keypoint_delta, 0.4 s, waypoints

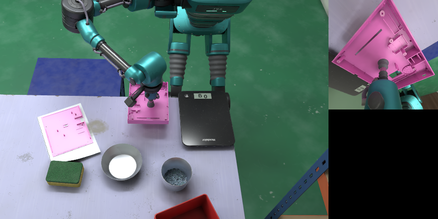R -6 880 648, 0 100 0, -89 0 45, 0. Camera 1672, 4 81 58, 100 -4 0

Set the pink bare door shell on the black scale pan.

R638499467501499500500500499
